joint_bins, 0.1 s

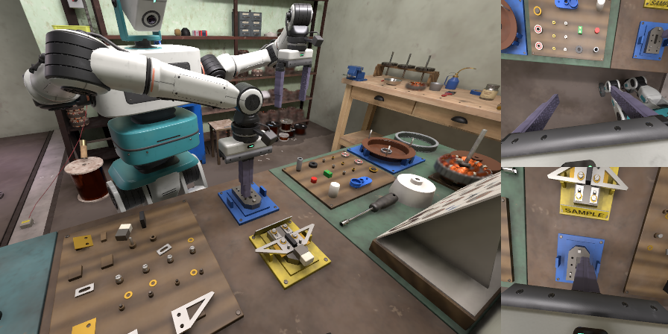R joints 108 -3 -111 77 -67 73 -93, 449 65 50, 1 1 -100, -24 -97 -1, 0. L joints 146 83 -113 116 -69 115 -143, 314 400 220, 0 0 -100, 0 -100 0, 128. Torso joints 334. Base. Camera 832 -282 444, -62 59 -52, 68 74 2

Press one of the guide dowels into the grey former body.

127 128 127 128 127 127 128 1 128 128 128 128 128 128 128 255 128 128 128 128
